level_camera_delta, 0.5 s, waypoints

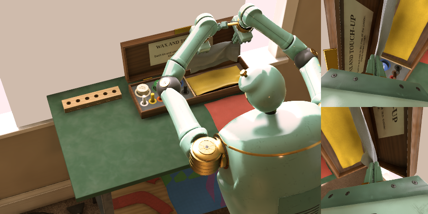R 301 1296 1656, -15 90 40, -31 -43 85, 2. L 124 1298 1594, -15 91 40, 30 42 -85, 2. Base. Camera 2272, -1 72 70, 100 2 0

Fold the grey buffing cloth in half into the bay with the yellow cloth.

R498523500500500500498 L499523500500500500498 B500500500
